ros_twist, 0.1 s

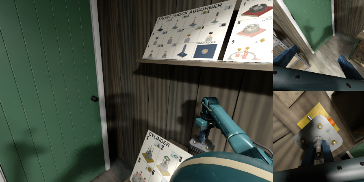R 173 -743 249, 0 0 -100, 51 86 0, 20. L 418 265 498, 68 -51 -53, -73 -55 -41, 110. Base. Head -50 17. Camera 90 -71 693, 62 -73 -29, -76 -64 0

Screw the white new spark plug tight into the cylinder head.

right_twist: {linear: {x: 0.003, y: 0.003, z: 0.000}, angular: {x: 0.00, y: 0.00, z: -0.05}}
right_gripper: {position: 0.000}
left_twist: {linear: {x: 0.000, y: 0.000, z: 0.000}, angular: {x: 0.00, y: 0.00, z: 0.00}}
left_gripper: {position: 0.110}
cmd_vel: {linear: {x: 0.000, y: 0.000}, angular: {z: 0.00}}
head: {pan: 0.00, tilt: 0.00}
